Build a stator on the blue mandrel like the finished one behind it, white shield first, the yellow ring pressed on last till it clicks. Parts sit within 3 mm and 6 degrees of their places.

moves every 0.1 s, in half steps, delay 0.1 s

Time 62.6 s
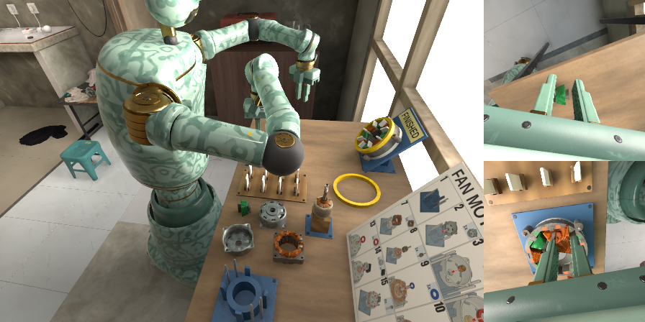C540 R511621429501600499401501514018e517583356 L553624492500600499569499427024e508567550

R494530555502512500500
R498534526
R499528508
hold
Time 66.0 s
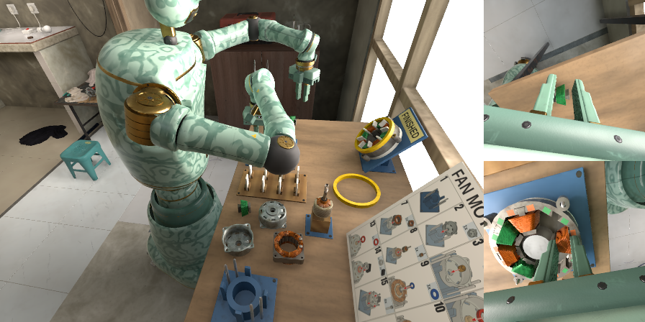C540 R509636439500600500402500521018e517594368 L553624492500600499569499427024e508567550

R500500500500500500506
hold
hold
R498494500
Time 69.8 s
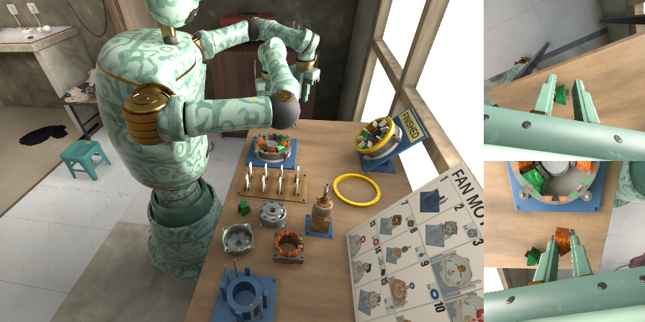C540 R521621463500600501401500490018e520578393 L553624492500600499569499427024e508567550

R500500466500430500500
R500498466498428500500e504488468
R500498468498428500500e502488468
R500498468500430500500
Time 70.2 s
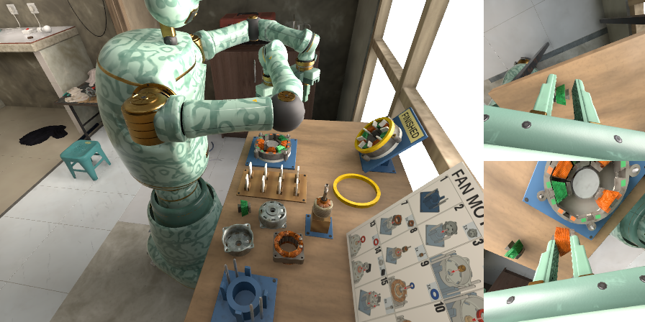C540 R521621456500600500419500441018e521575385 L553624492500600499569499427024e508567550

R500498466500430500500
R500500466500432500500
R500502470500436500500
R498514478500448500500
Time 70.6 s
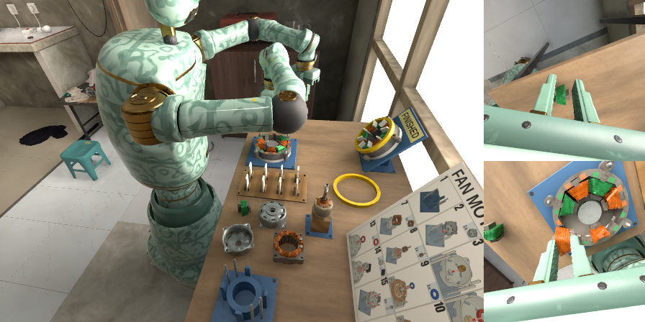C540 R521622449500600501458501409018e521572378 L553624492500600499569499427024e508567550

R499526484498464500500
R499532490498482500500
R500528496500494500500
R500516500
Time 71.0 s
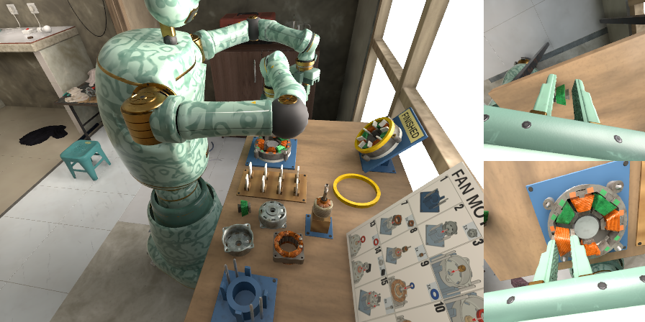C540 R521627446500600500479500402018e521572374 L553624492500600499569499427024e508567550

hold
hold
R498498500
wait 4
R498498502500498500500
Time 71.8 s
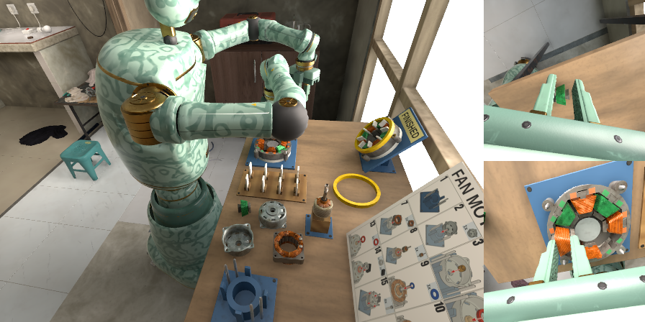C540 R521629446500600500479500402018e521574374 L553624492500600499569499427024e508567550

R498498504
R498500502
R500504500
R500508500
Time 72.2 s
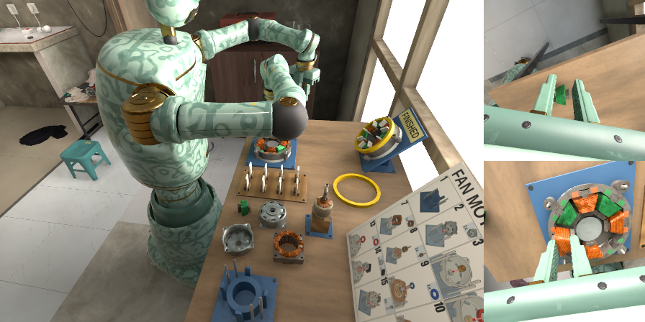C540 R521629446500600500480500402018e521574375 L553624492500600499569499427024e508567550

R498510500
R498510500
R498510500
R498510500
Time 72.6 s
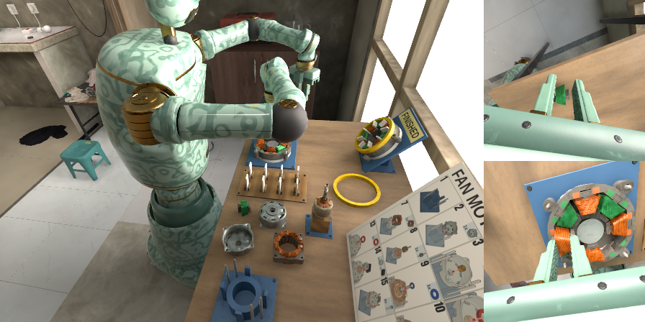C540 R521631447500600500480500402018e521575375 L553624492500600499569499427024e508567550

R498510500
R500510498
R500510498
R498510500
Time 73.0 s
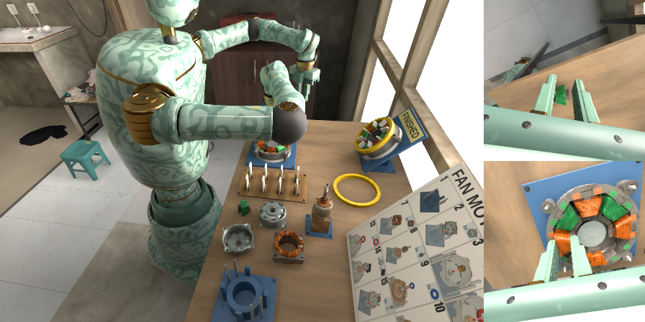C540 R521634446500600500480500402018e521577375 L553624492500600499569499427024e508567550

R498510500
R498508500
hold
hold
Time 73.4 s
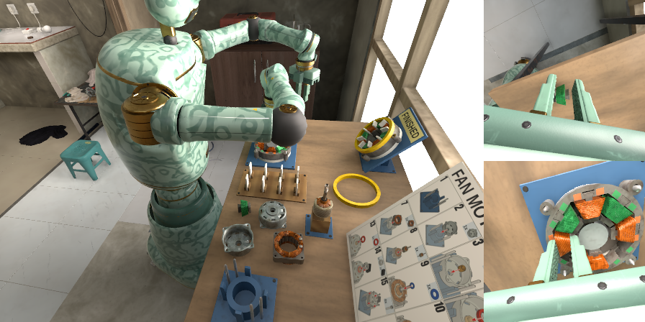C540 R521636446500600500480500402018e521578375 L553624492500600499569499427024e508567550

R500502500500500500510
R500502500500500500506
R500500500 L498500498500498500510
R500488500 L487502487500488500500
R500472498 L472506468500476500500
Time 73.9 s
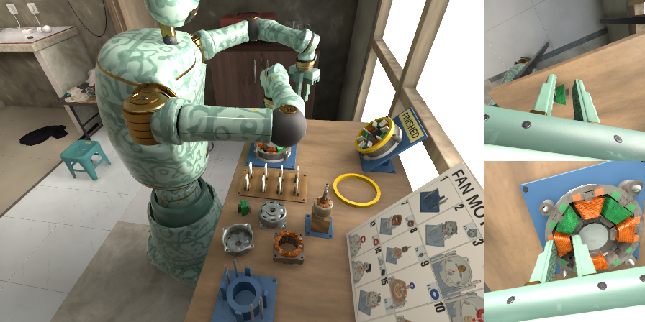C540 R521636446500600501480501402024e521578374 L553624492500600499569499428032e508567550

R509458483 L456512451500466500500
R521454462 L448520442500458500500
R539466433 L458524451500464500500
R554482410 L476526472500478500500
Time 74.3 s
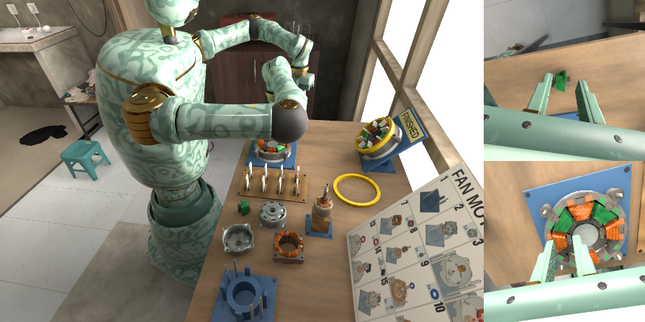C540 R524629443500600500480501402024e521573371 L545627483500600499584500446034e510566547

R561490399 L489518489
R563492397 L496508496
R563494395
R561494397
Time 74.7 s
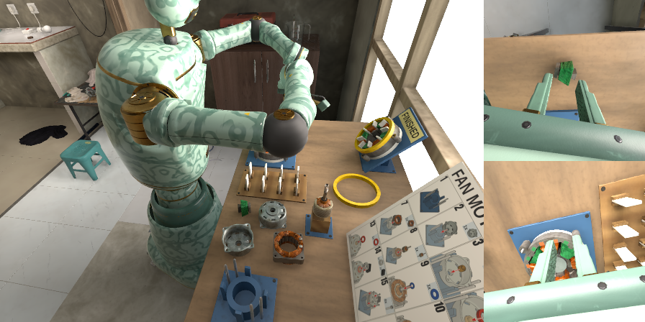C540 R536626422500600501480501402024e516569353 L542631480500600499589500454034e511567545

R556494408
R547494423
R534496445
R522496464
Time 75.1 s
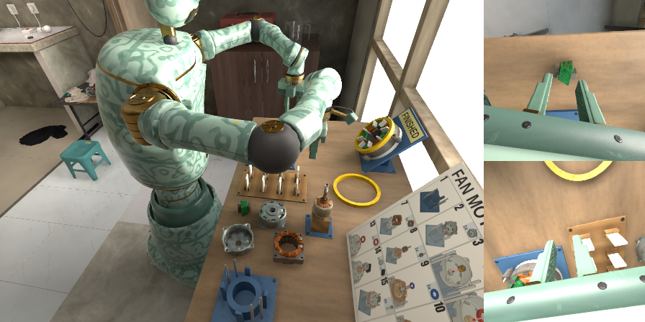C540 R548625403500600501480500402024e510567341 L542631479500600499589500454034e511567545

R511498481
hold
hold
hold
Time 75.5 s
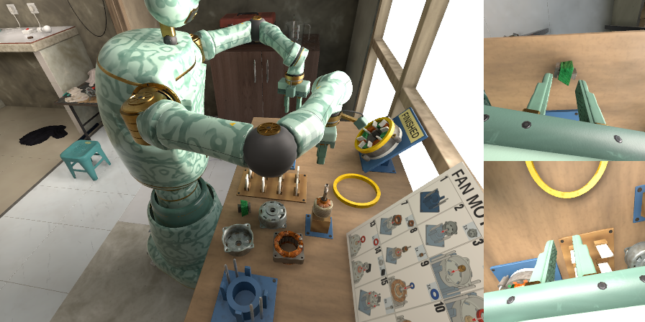C540 R551625398500600500480500402024e509567339 L542631479500600499589500454034e511567545

L500516500500500500492
L500532498
L500536498
L500526500
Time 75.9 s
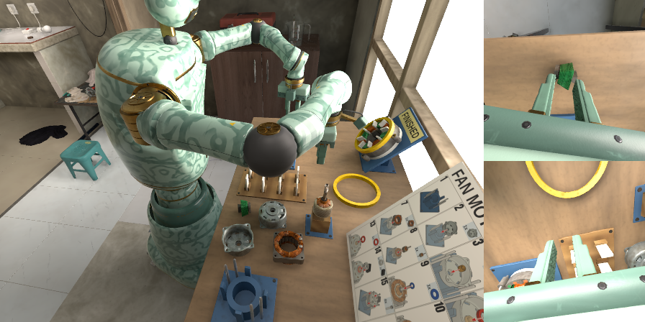C540 R551625398500600500480500402024e509567339 L542636479500600499589500454026e512569545

L498514500
L498504500500500500474
hold
hold
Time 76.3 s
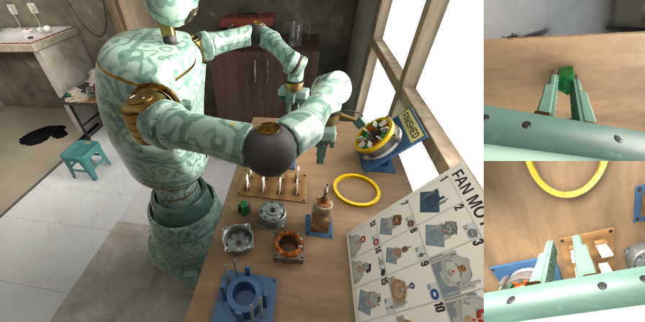C540 R551625398500600500480500402024e509567339 L542638479500600499589500454018e512571545

hold
L498498500
L498480500
L500458500
L498436498500504500500
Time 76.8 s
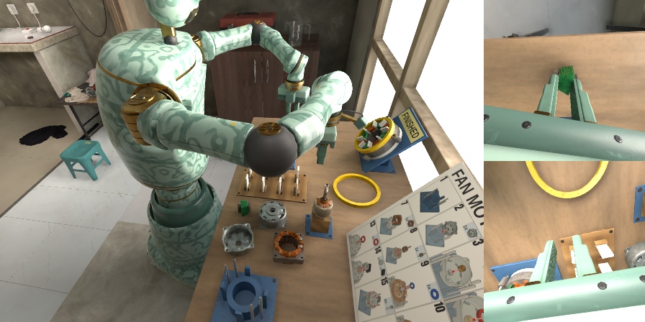C540 R551625398500600500480500402024e509567339 L542636479499600499589500454018e512571545

L493426492500510500500
L482438473500532500500
L471456454500554500500
L464478442500568500500
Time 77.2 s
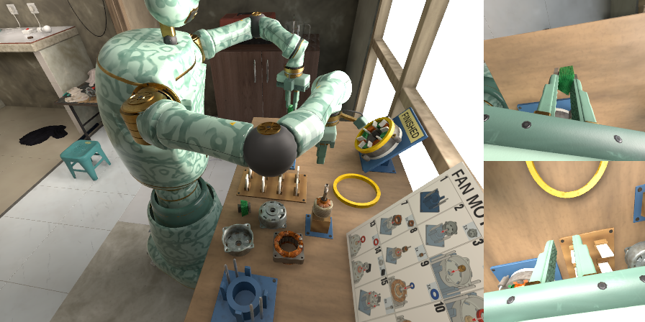C540 R551625398500600500480500402024e509567339 L540623476499600499580500440018e512563544

L460492441500574500500
L460500439500576500500
L460498439500576500500
L460498439500576500500
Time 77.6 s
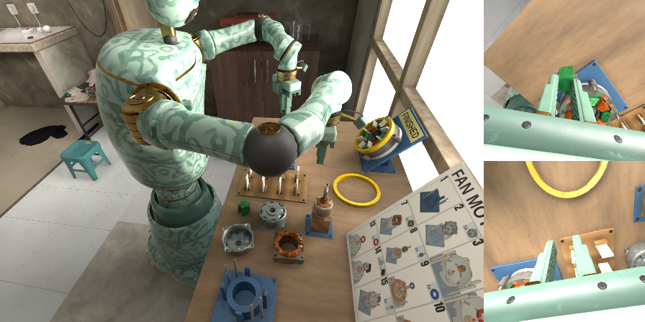C540 R551625398500600500480500402024e509567339 L531621463499600500538500407018e516564536

L460498439500576500500
L460500439500574500500
L460500439500574500500
L459498437500576500500
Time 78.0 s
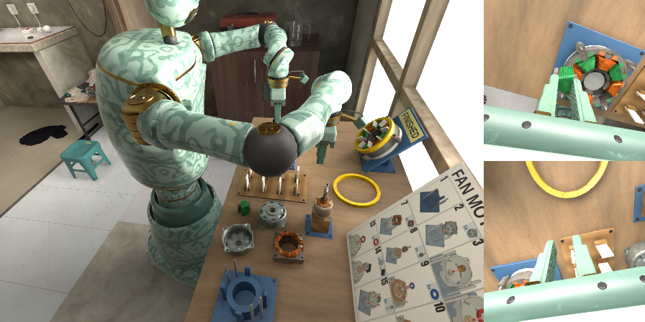C540 R551625398500600500480500402024e509567339 L523621450500600500483500401018e521567524

L459498437500576500500
L460498441498574500500
L462502443500572500500
L469514454500558500500
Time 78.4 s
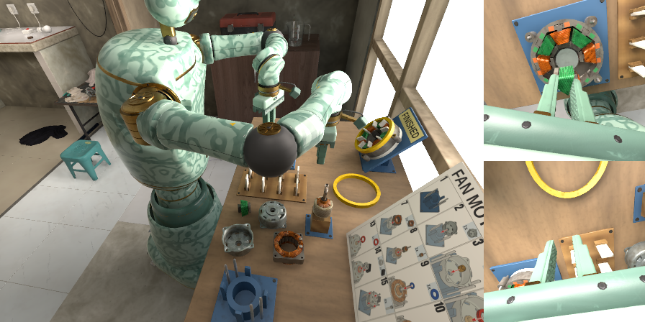C540 R551625398500600500480500402024e509567339 L515621437500600500433500425018e524571511

L476526466500542500500
L487532483498522500500
L496530494
L500518500
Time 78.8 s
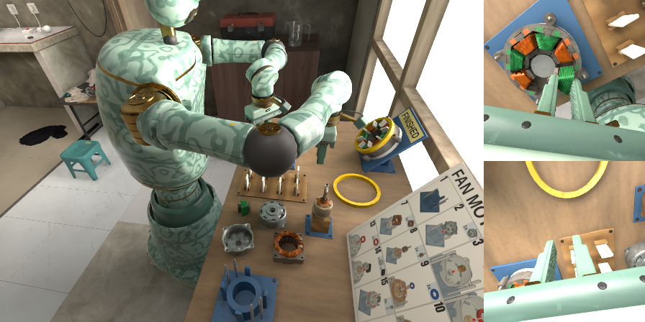C540 R551625398500600500480500402024e509567339 L511627431500600500416500445018e524578502

hold
hold
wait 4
L496498500
L494498500498502500500
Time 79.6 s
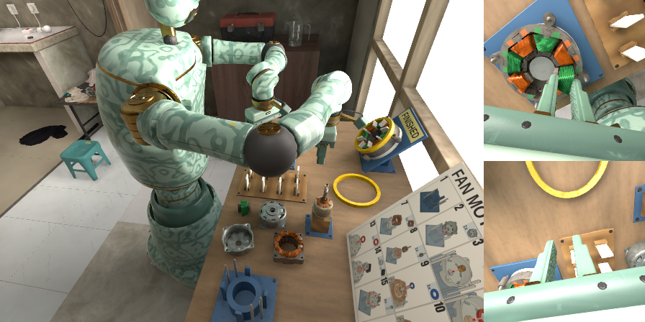C540 R551625398500600500480500402024e509567339 L511628431500600500416500445018e524580502

L492498499498502498500
L494502500
L498504500
L500508500
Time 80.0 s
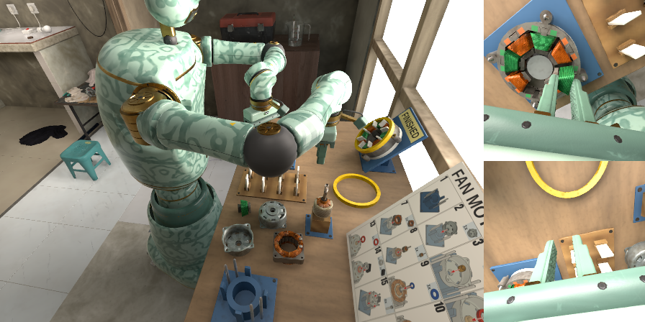C540 R551625398500600500480500402024e509567339 L510629431501600499416500446018e524581503

L500510500
L498510500
L498510500
L498510500e498518502
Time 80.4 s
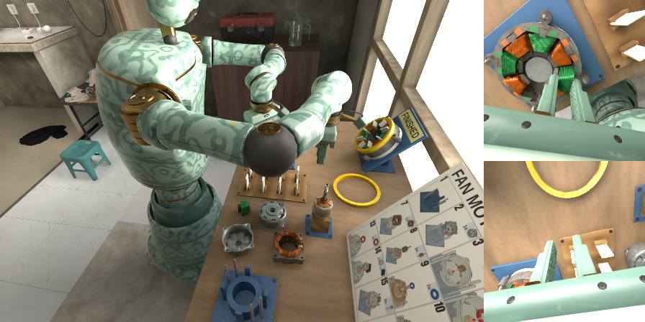C540 R551625398500600500480500402024e509567339 L510631431501600499416500446018e524582503

L498510500
L498510500
L498510500
L498510500
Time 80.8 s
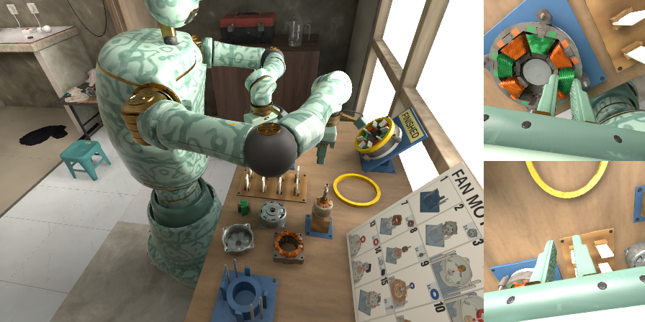C540 R551625398500600500480500402024e509567339 L510634431501600499416500446018e523586503

L498510500
L498510500
hold
L498498500
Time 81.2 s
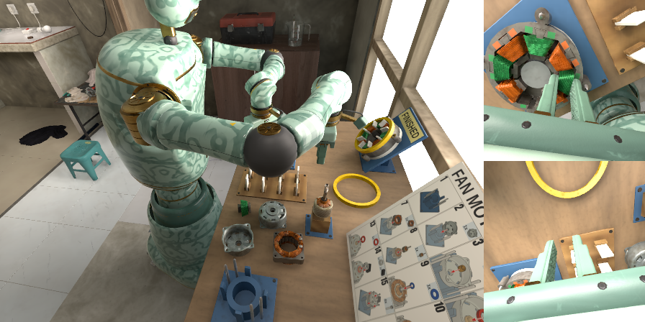C540 R551625398500600500480500402024e509567339 L510635431501600499416500446018e523587503

hold
hold
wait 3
L498498500500500500510
L498498500500500500506
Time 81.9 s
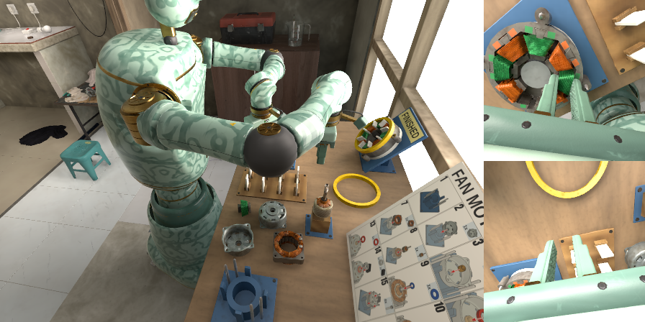C540 R551625398500600500480500402024e509567339 L510635431501600499416500446020e523587503

L500496500
L500480502
L500462502
L498458500
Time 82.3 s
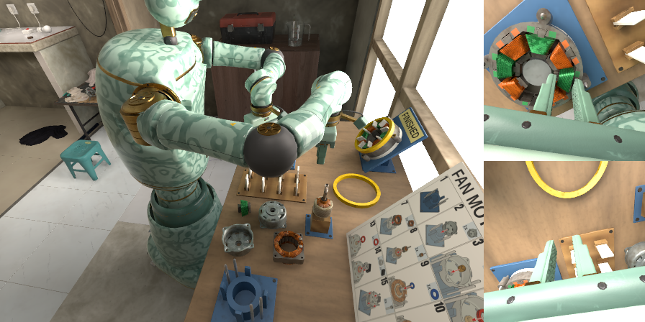C540 R551625398500600500480500402024e509567339 L510633431501600499416500446024e523586503

L498464500
L500478500
L500492500
hold
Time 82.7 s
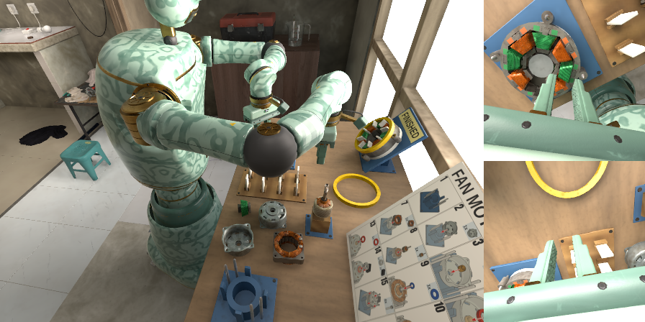C540 R551625398500600500480500402024e509567339 L510627431501600499416500446024e524580503

hold
B499503498
B496512491
B493525481
L496498504498500500500 B490537472
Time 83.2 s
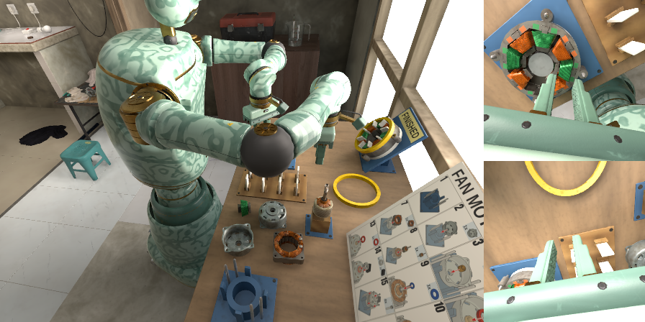C540 R549625398500600500478500402024e508567340 L509627432500600499415500447024e524579503

B488545466
B487548464
B488547465
B489541469
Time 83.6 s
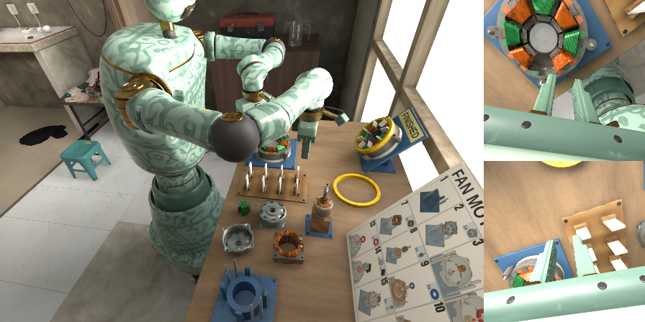C540 R540625405500600500469500405024e494567350 L503627443500600498410499456024e526580511

B491532476
B494519486
hold
hold
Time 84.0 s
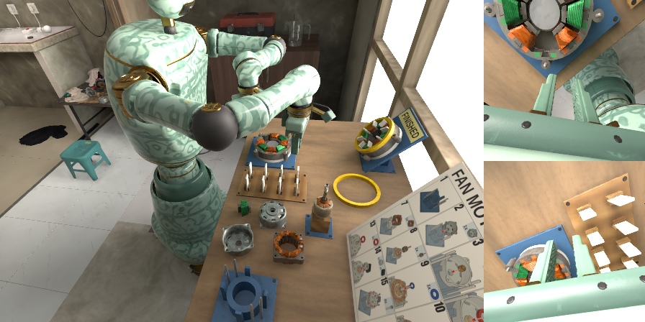C540 R535625410500600500463500407024e484567359 L500627450500600498408499461024e527580518

hold
hold
hold
hold
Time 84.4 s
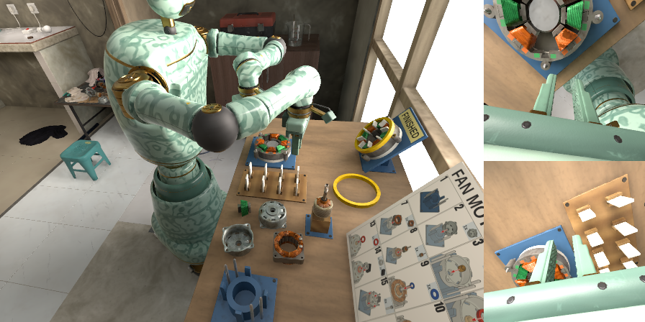C540 R535625410500600500463500407024e484567359 L500627450500600498408499461024e527580518

hold
R490500492500488500510 L518498516
R479500481500472500500 L541496533
R465500466500452500500 L569496555
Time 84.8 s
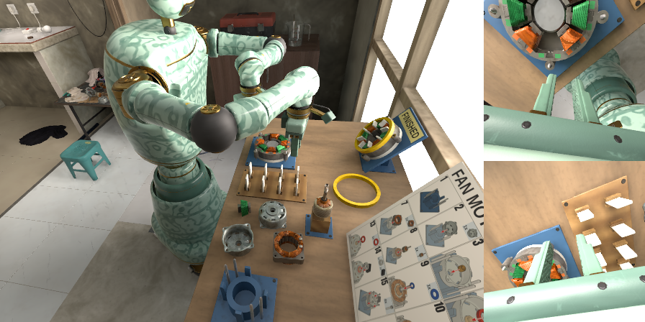C540 R534625408500600500469500405034e483567358 L503626452500600498408499461024e527580519

R454500456500436500500 L590494572502500500500
R446502450500428500500 L603494582
R444502448500426500500 L605494583
R446502448500426500500 L608496584502500501500
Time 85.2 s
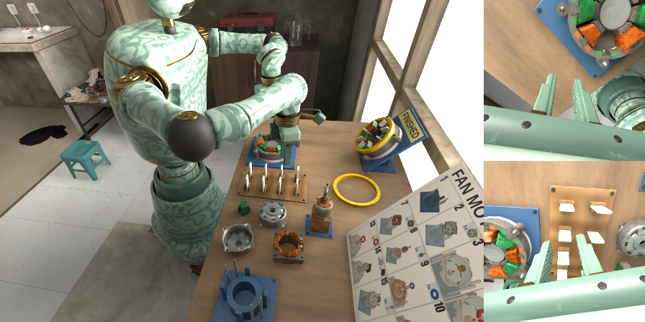C540 R524625399501600500515500401034e474565350 L522625466500600498408499461024e528581537

R446502448500426500500 L605494583
R446504448499426502500 L595494575502500500500e487512547
R445502446499424502500 L580494565
R445502446498424500500 L557496546
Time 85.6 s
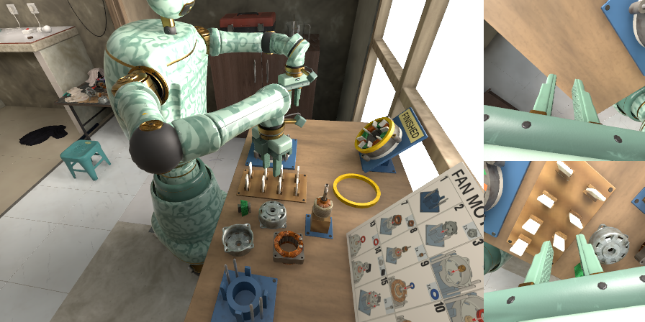C540 R513626388501600500564500423034e460564341 L544624483499600499408499461024e525583551

R446502448500426500500 L536498528
R446502448500426500500 L517498512
R446504450499426502500
R452508454499434502500
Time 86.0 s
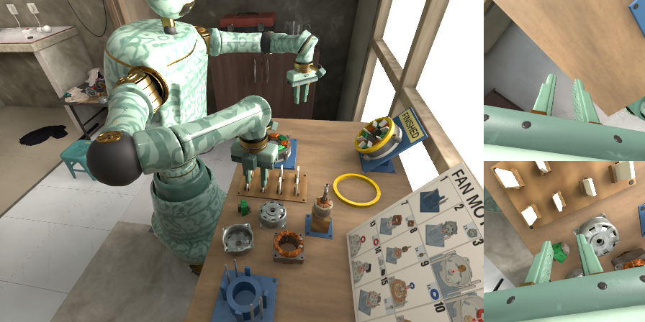C540 R501627377501600500595499468034e444565336 L551624488499600499408499461024e524584554

R460512463500446500500
R473518474500462500500
R484522485499478502500
R495516495
